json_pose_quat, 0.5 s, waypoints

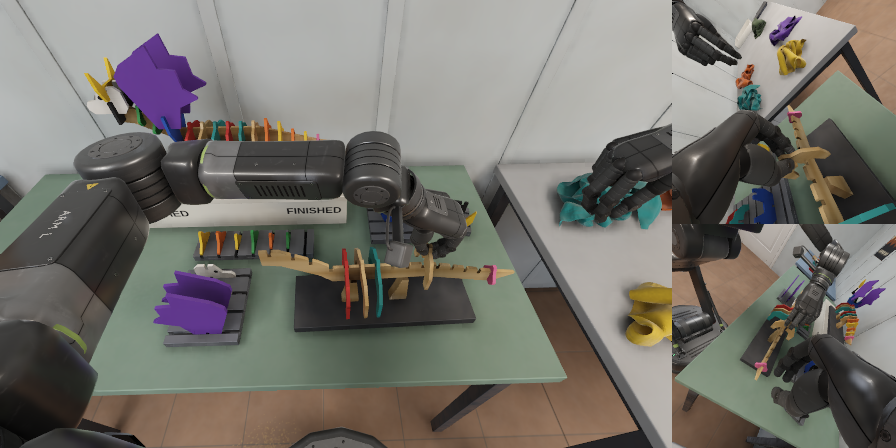R 494 -298 1067, -2 5 -100, -29 96 5, 13, tips 15 33 124, 24 61 126, 6 61 125, -10 40 66, -22 39 60. L 432 -58 977, 18 0 -98, -28 96 -5, 1, tips 15 -40 124, 23 -56 125, 7 -56 125, -10 -42 56, -22 -41 52. Base. Head 14 46. Camera 85 17 1400, 65 16 -74, 24 -97 -1
{"right": {"position": [0.494, -0.298, 1.067], "rotation": [0.006, 0.146, -0.989, -0.027], "gripper": 0.013, "thumb": [0.015, 0.033, 0.124], "index": [0.024, 0.061, 0.126], "middle": [0.006, 0.061, 0.125], "ring": [-0.010, 0.040, 0.066], "little": [-0.022, 0.039, 0.060]}, "left": {"position": [0.432, -0.058, 0.977], "rotation": [0.090, -0.142, 0.986, -0.014], "gripper": 0.001, "thumb": [0.015, -0.040, 0.124], "index": [0.023, -0.056, 0.125], "middle": [0.007, -0.056, 0.125], "ring": [-0.010, -0.042, 0.056], "little": [-0.022, -0.041, 0.052]}, "base": [0.000, 0.000, 0.000], "head": [0.240, 0.811]}

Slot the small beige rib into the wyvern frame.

{"right": {"position": [0.493, -0.298, 1.067], "little": [-0.021, 0.039, 0.059]}, "left": {"position": [0.430, -0.057, 0.972], "rotation": [0.096, -0.144, 0.984, -0.035], "gripper": 0.000, "thumb": [0.017, -0.059, 0.117], "index": [0.022, -0.046, 0.122], "middle": [0.005, -0.047, 0.121], "ring": [-0.010, -0.042, 0.057], "little": [-0.021, -0.041, 0.051]}}
